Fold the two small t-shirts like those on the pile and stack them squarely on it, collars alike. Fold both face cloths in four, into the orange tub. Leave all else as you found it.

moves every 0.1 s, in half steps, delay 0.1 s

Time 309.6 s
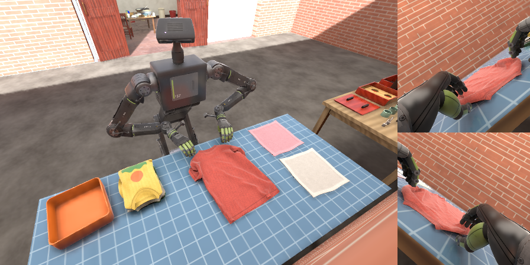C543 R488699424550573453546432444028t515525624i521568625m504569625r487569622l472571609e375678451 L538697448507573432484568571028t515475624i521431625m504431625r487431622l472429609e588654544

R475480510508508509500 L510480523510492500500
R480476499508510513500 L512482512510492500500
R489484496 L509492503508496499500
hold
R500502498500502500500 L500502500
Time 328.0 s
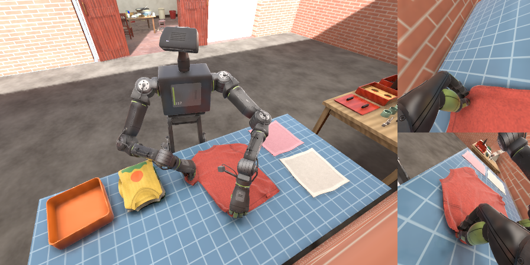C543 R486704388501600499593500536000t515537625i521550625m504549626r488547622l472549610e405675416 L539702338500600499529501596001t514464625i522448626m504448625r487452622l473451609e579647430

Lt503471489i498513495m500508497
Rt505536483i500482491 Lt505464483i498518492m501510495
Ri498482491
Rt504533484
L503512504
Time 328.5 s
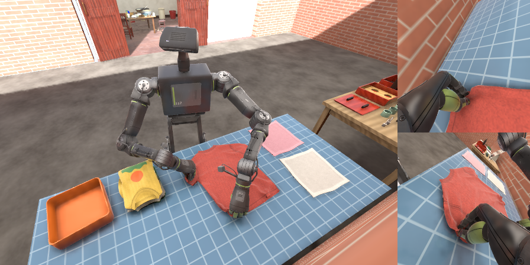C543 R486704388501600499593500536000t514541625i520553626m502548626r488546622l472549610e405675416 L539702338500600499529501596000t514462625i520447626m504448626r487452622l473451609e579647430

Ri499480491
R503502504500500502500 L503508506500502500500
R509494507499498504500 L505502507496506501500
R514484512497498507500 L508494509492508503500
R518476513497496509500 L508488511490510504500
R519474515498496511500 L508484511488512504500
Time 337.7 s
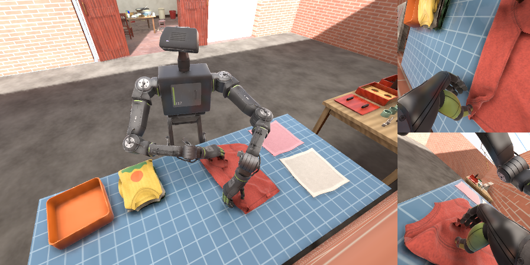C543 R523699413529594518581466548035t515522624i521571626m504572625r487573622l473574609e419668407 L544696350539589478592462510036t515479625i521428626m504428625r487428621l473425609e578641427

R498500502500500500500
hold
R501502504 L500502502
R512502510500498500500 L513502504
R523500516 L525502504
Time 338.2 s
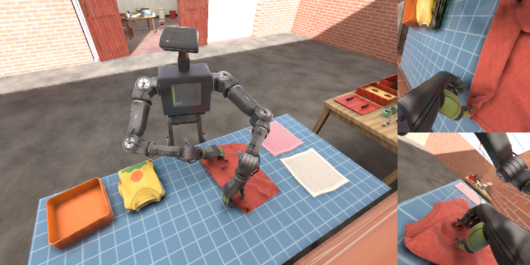C543 R523699413529594518581466548035t515522624i521571626m504572625r487573622l473574609e420668408 L544696350539590478592463510036t515479625i521428626m504428625r487428621l473425609e578641428

R525500518 L531502505
R525502518 L531502505
R525502516 L529502505
R525500516 L529502505
R525500514 L531500503
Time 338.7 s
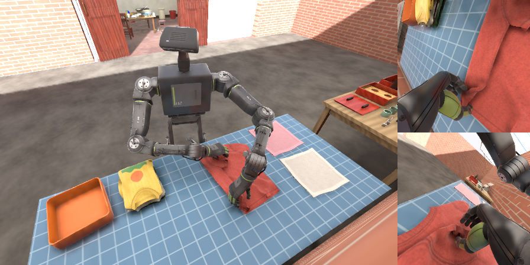C543 R530699418529594518580466549035t515522624i521571626m504572625r487573622l473574609e426669408 L552696351539590478592463510036t515479625i521428626m504428625r487428621l473425609e582641431

R525502514 L531498501
R523502516e520496499 L533498501
R523500516e520496499 L533498503
R525500514e522498500 L533498503
R525500516e523500502 L531498501
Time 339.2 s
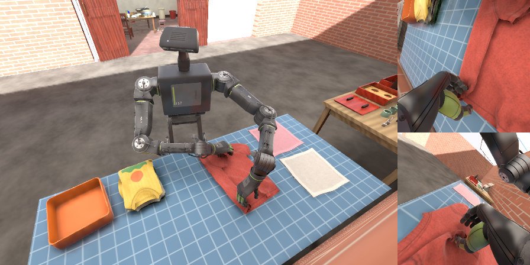C543 R537699422529594518580466549035t515522624i521571626m504572625r487573622l473574609e432668408 L561696351539590478592463511036t515479625i521428626m504428625r487428621l473425609e585641433

R525500514e523500502 L531496503
R525498514e523498502 L533494505500496498500
R525496514e522496500 L533492505
R522494512500502500500 L529488505502494502500
R517484503497508505500 L522480512505486505500
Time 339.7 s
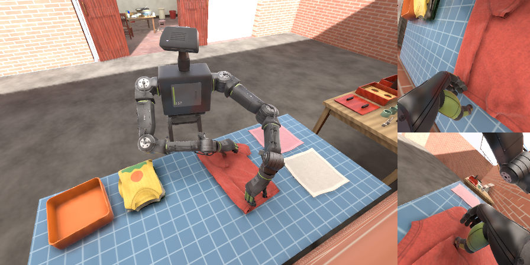C543 R544698425529594518580466549035t515522624i521571626m504572625r487573622l473574609e439667408 L571694352539589479592462512036t515479625i521428626m504428625r487428621l473425609e587640434

R513470494493512507500 L515470518506478509500
R511466490493514509500 L512468520506476511500
R511466490496516511500 L512468520508476513500
R511466490496516511500 L511468518508476513500
R509470490496514511500 L509470517506480511500
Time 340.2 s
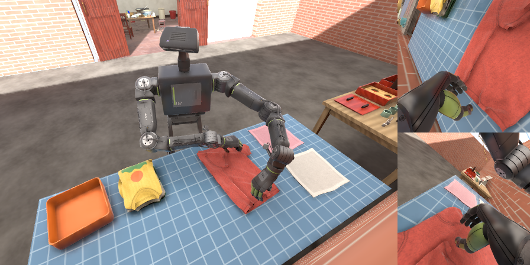C543 R548690423523597511588475540035t515522624i521571626m504572625r487573622l473574609e443658404 L575686357533594492591470529036t515479625i521428626m504428625r487428621l473425609e591637438

R505482493497508507500 L504482512503488508500
hold
hold
hold
R476496490498506500500 L503488518501500504500e515490516
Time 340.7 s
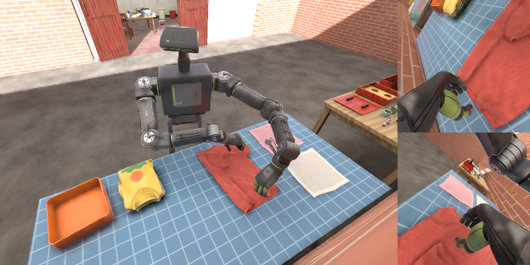C543 R549687421519598508591479536035t515522624i521571626m504572625r487573622l473574609e444656403 L576683359529596497590474535036t515479625i521428626m504428625r487428621l473425609e592636439

R456490477498512502500 L508474533501500508500
R444488469498514502500 L505468540502500510500
R444488467498514502500 L498474539502500512500
R441488461498516502500 L490484538502500512500
R438488458499518504500 L480494536502502510500
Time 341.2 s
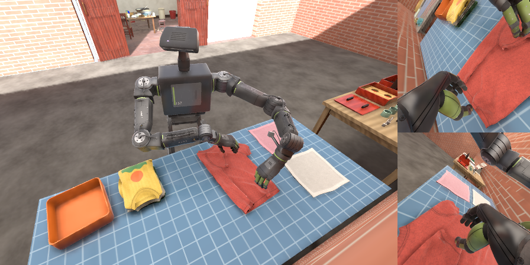C543 R537684414518598505595481525035t515522624i521571626m504572625r487573622l473574609e430654400 L576677367521598497592481535036t515479625i521428626m504428625r487428621l473425609e599635447

R436488454501520504500 L468498538501504508500
R435488450501522504500e437482496 L458500537501508508500
R433488448499522504500 L449500537501510508500
R433490448499524504500 L443502536501510508500
R432492442499526504500 L437500535501512506500
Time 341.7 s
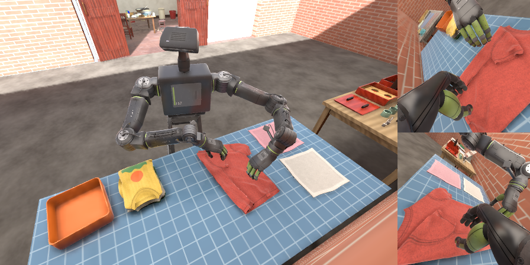C543 R519681400515599501599485506035t515522624i521571626m504572625r487573622l473574609e413650400 L566677377513599497595488528036t515479625i521428626m504428625r487428621l473425609e602637453

R431494440501526504500 L435500533503512506500e500502502
R430494435501526504500 L434500531503512506500e497500496
R434494430501528504500 L436500527501512506500e495504493
R437494427501530504500 L437504525501510506500e492508489
R439494425501530504500 L437504525501510506500e492508489
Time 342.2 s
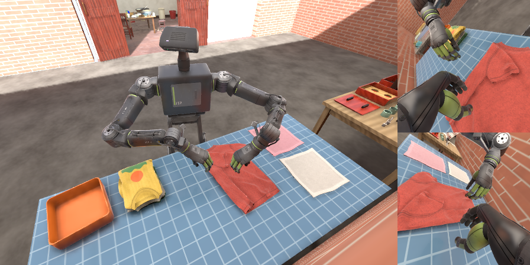C543 R501679381511599498597488480035t515522624i521571626m504572625r487573622l473574609e399646403 L548677384508600498598493517036t515479625i521428626m504428625r487428621l473425609e602638452

R442496422501530504500 L437504523501510506500
R447498424501532504500 L438504518503510504500
R449498425501532504500 L438506516503510504500
R453500427501530504500 L440508514501508504500
R460504428503530504500 L439510512501508504500
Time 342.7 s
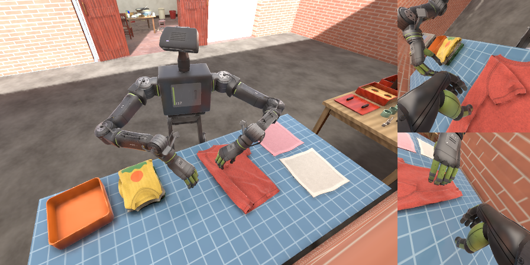C543 R487678360507600497588492453035t515522624i521571626m504572625r487573622l473574609e394644404 L531678389504600499600496508036t515479625i521428626m504428625r487428621l473425609e598641447

R466506431503528504500 L441510510501508504500
R470510430503528504500 L443510510500508502500
R472514432501528504500e518488489 L446510507500508502500
R477516435501526504500 L448510505500506502500
R480516439503526504500 L450510504500506502500e473504474
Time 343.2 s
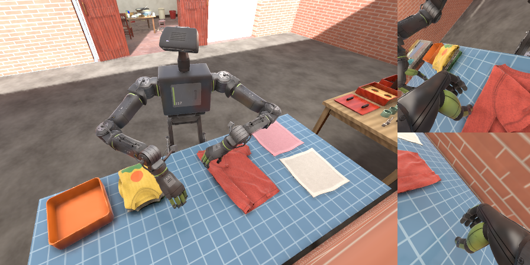C543 R478681340503600498572497431035t515522624i521571626m504572625r487573622l473574609e399642401 L515681391502600499600498501036t515479625i521428626m504428625r487428621l473425609e591644439

R483518444503524504500 L454510504500506502500e476500476
R486514450500520502500 L460508501500504502500
R493508469500512500500 L476504500
L492502501
hold
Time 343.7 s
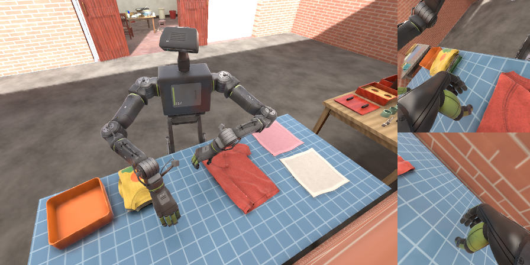C543 R474684327501600500559500419035t515522624i521571626m504572625r487573622l473574609e405641399 L506683391500600500600500497036t515479625i521428626m504428625r487428621l473425609e586644435

hold
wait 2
R500502502
L502502502
hold
hold
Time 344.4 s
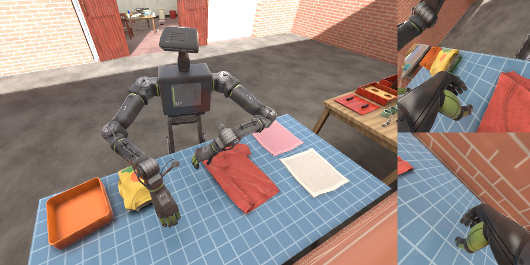C543 R474684328501600500559499420035t515522624i521571626m504572625r487573622l473574609e405642399 L506683391500600500600500497036t515479625i521428626m504428625r487428621l473425609e586645435

hold
B500500503
B500500511
B500500523
L500500502 B500500535
B500501545
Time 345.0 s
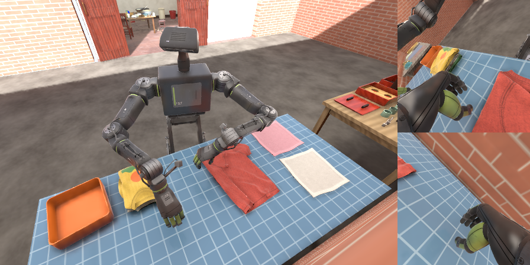C543 R482684328501600500563499422035t515522624i521571626m504572625r487573622l473574609e411642395 L511683393500600500600500502036t515479625i521428626m504428625r487428621l473425609e590645442

B500501554
B500501563
B500500570
R500500502 B500500573
B499501576
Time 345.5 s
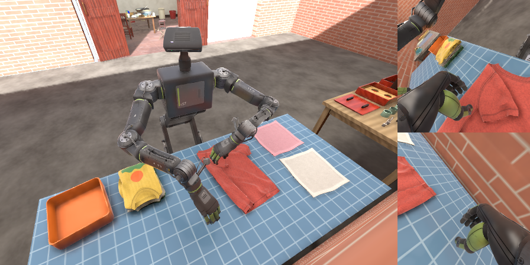C543 R520684333501600500579499439035t515522624i521571626m504572625r487573622l473574609e437642381 L533683403500600500597500525036t515479625i521428626m504428625r487428621l473425609e599645470

B499501577
B500501576
B500501573
B500501568
B500501561
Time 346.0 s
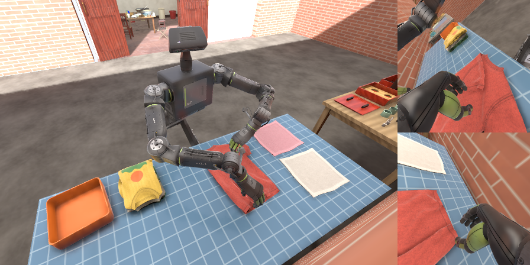C543 R564685351501600500593499464035t515522624i521571626m504572625r487573622l473574609e470642374 L557683422500600500586500551036t515479625i521428626m504428625r487428621l473425609e601645505

B500500553
B500500543
B500500532
B500501521
hold
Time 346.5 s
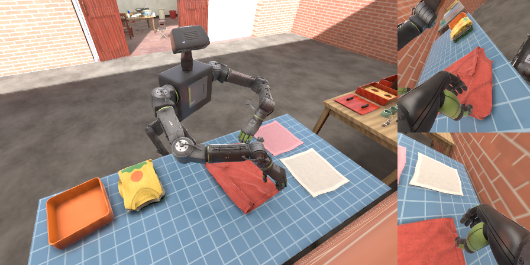C543 R587684368501600500598499480035t515522624i521571626m504572625r487573622l473574609e488642374 L568683436500600500576500565036t515479625i521428626m504428625r487428621l473425609e598645523

hold
hold
hold
hold
R504518499 L498518502500502500500
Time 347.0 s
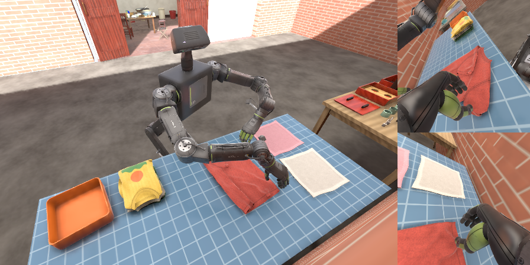C543 R588684368501600500598499480035t515522624i521571626m504572625r487573622l473574609e488642375 L568683437500600500576500565036t515479625i521428626m504428625r487428621l473425609e598645523

R508536499 L497534505500504500500
R510548498 L495546507500506500500
R512550496498498500500 L495550507500506500500
R510548498 L495548505500506500500
R510540498 L497540505498506500500
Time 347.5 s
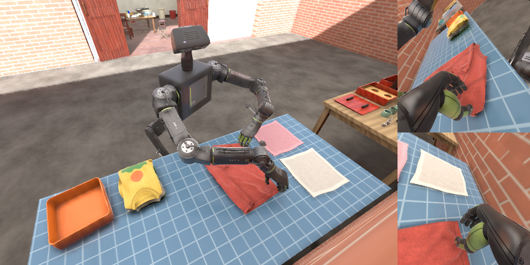C543 R590695368500600500598500481035t515522624i521571626m504572625r487573622l473574609e491647378 L568693438500600501578500562036t515479625i521428626m504428625r487428621l473425609e596650524

R504524499 L498522502
L498508502500500500500
R498500500
hold
R500502502500500502500 L498502500
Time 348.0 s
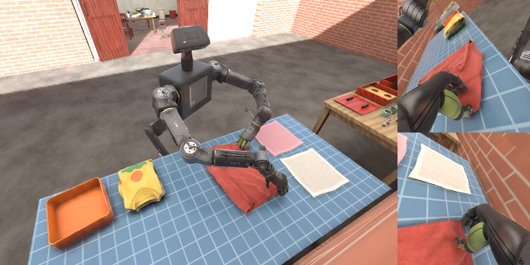C543 R591699367500600500598500481035t515522624i521571626m504572625r487573622l473574609e492648379 L567697438500600500580500561036t515479625i521428626m504428625r487428621l473425609e596652524

R498512502 L498510500
R498522500 L498520502
R498528500 L498526502
R500526502 L498526500
R500518502 L498518500
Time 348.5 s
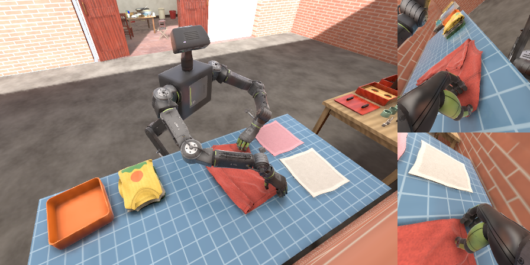C543 R591704367499600500598501481035t515522624i521571626m504572625r487573622l473574609e493650380 L567701438500600500580500561036t515479625i521428626m504428625r487428621l473425609e595654524

R498512500i500501500 L500512502
L500510502t500499500
Ri500502500 L500510502i499500500
hold
Ri500502500 Lm500500501
hold
Ri500502501
Ri500502501 Li500499499
R496510501t500505500i500497500m500495500r500495500l500496500 Lt500494500i500506500m500505500r500505500l500505500
R494510501i500495500 L498510500i500505500
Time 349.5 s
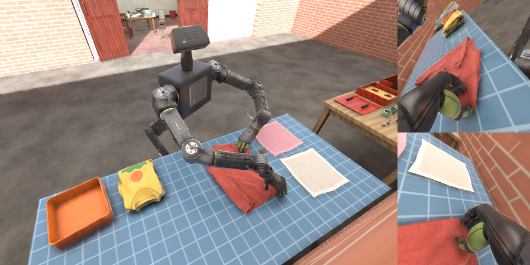C543 R592704367500600500598500482035t515521624i521571625m504572625r488572622l473574609e493650380 L567702438500600499580501561035t515479625i521429625m504429625r487428621l473426609e595654524

R492510501m500495500r500495500l500496500 L496508499m500505500r500505500l500505500
R492510501t500505500i500495500m500495500r500495500l500495500 L496508499t500495500i500506500m500505500r500505500l500505500
R492510501i500495500m500495500r500495500l500495500 L496508501t500495500m500505500r500505500l500505500
R492510501t500505500i500495500m500495500r500495500l500495500 L496508501t500495500i500505500m500505500r500505500l500505500
R492510501t500505500i500495500m500495500r500495500l500494500 L496508499t500494500i500506500m500505500r500505500l500505500
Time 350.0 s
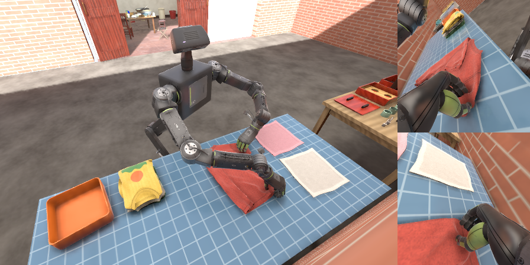C543 R591704368500600500598500481022t515527625i521564625m504563625r488564622l472566609e492650379 L566702437500600499579500561020t515472625i521437626m504437625r487436622l473434609e595655523

R490510502t500505500i500495500m500495500r500495500l500494500 L496510499t500494500i500506500m500505500r500505500l500505500
R490510502t500505500i500495500m500495500r500495500l500494500 L496508501t500494499i500506499m500505500r500505500l500505500
R492510501t500506500i500495500m500495500r500495500l500494500 L496508501t500493499i500507499m500505500r500505500l500505500
R492510501t500506500i500494500m500495500r500495500l500494500 L496508499t500493499i500506500m500505500r500505500l500505500
R492510501t500506500i500494500m500494500r500495500l500494500 L496508499i500505500m500505500r500505500l500505500
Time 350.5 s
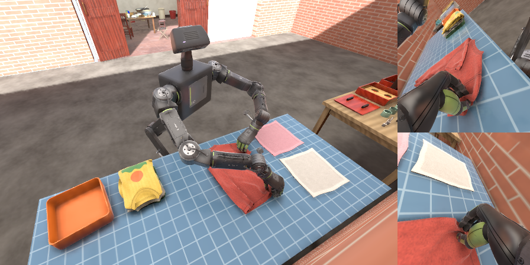C543 R589704368500600500598500481008t515533625i521557626m504556626r487556622l472557610e490651379 L565702436500600499580500561007t515466625i521445626m504444625r487444622l473442609e595655522

R492510501t500507500i500494500m500494500r500495500l500494500 L496510499t500499499i500506499m500505500r500506500l500505500
R490510502t500507499i500494499m500494499r500495500l500495500 L496510499i500507499m500506500r500506500l500505500
Rt500508499i500494498m500495499r500495500 L496508501m500506500r500505500l500505500
Rt501508499 Li500503499m500501499
Rt502514495i499492497m500496497 Lt501485496i499505498m500502498
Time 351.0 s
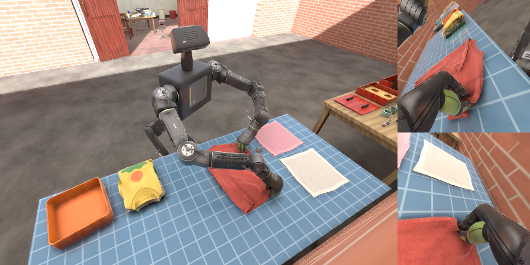C543 R588704368500600500598500482000t514538626i521552626m504550626r487548622l472550610e489651378 L564702435500600499580500561003t515469625i521452625m504450626r487452622l472450609e595655522

Rt503526489i498486494m501493495 Lt503473491i499510496m501505497
Rt505535482i497480491m501490494 L500508502t504464485i498515493m501509496
Rt505534483
Lt504466485
Li497517492m501510495
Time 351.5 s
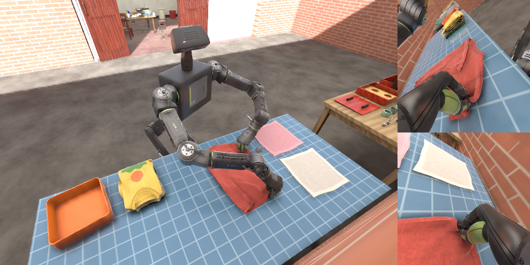C543 R588704368500600500598500481000t515540625i523551626m503549625r487547622l472549610e489651378 L564702435500600499580500561000t515465625i522452625m504449625r487452622l473451609e595655522

Lt504466485
R494506501500498498500 L498504500502500498500
R492500501499496494500 L491494497505502495500
R490492502498492490500 L487484494507502495500
R488486502498490488500 L482474491505502493500
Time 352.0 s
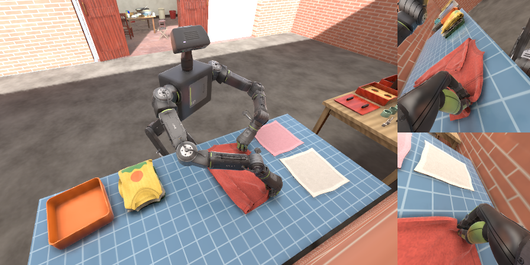C543 R587704368503600500599497484000t515541625i523551626m503549625r487547622l472549610e486652377 L563701435502600502580497560000t515465625i521451625m505449625r487452622l473451609e595653519

R488482500498490488500 L480472491505502491500
R488484500498488486500 L480472489507504491500
R488486498498486486500 L478472488509504490500
R487488496498486488500 L475472486507504491500
R488488498498484488500 L473470486506504489500
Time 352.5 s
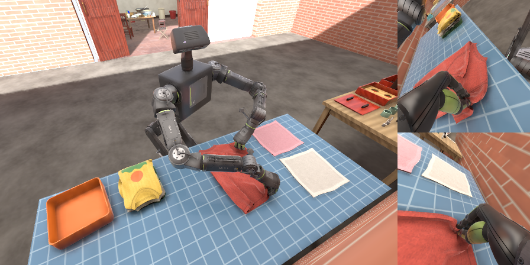C543 R585699368515599499599485495000t515541625i523551626m503549625r487547622l472549610e478652374 L558693432510599508581487557000t515465625i521451625m505450625r487453622l473451609e595648510

R486490498498482488500 L469470485508504488500
R485490494498482488500 L466468481508504488500
R485490494498482486500 L464470482506506489500
R483494495498482486500 L464476482506506489500
R485496494498482486500 L464484482508506488500
